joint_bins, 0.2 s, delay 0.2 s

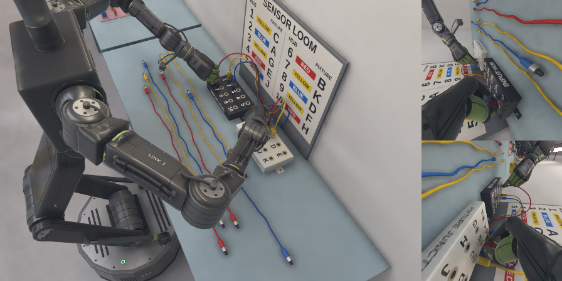R joints 73 58 -95 99 90 -14 -75, 566 -196 63, 75 2 -66, -1 100 2, 0, tips 17 36 123, 16 58 126, 7 45 63, -11 43 56, -22 42 51. L joints 76 49 -101 114 27 -30 -9, 512 95 62, 75 5 -66, -1 100 6, 0, tips 17 -38 123, 15 -60 126, 7 -45 63, -10 -43 56, -22 -42 51. Torso joints 440. Base. Camera 95 -758 896, 26 55 -79, 91 -42 0

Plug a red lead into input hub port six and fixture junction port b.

131 130 127 133 119 129 137 0 127 117 134 125 141 136 128 128 128 128 128 128 128 128 128 130 129 129 132 128 127 128 1 127 140 135 124 115 136 128 128 128 128 128 128 128 128 128 128 128 128 128
